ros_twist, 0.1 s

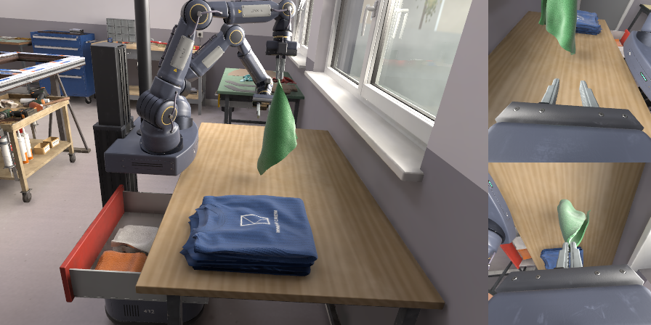R 494 -84 1210, 2 -17 -98, 100 -2 3, 3. L 475 180 979, -2 -86 -50, -100 2 1, 40. Base. Camera 335 -1348 1421, 4 91 -41, 100 -1 7

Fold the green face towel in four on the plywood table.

right_twist: {linear: {x: -0.017, y: -0.001, z: 0.007}, angular: {x: 0.00, y: 0.00, z: 0.00}}
right_gripper: {position: 0.000}
left_twist: {linear: {x: -0.017, y: -0.002, z: 0.004}, angular: {x: 0.00, y: 0.00, z: 0.00}}
left_gripper: {position: 0.040}
cmd_vel: {linear: {x: -0.216, y: 0.000}, angular: {z: 0.00}}
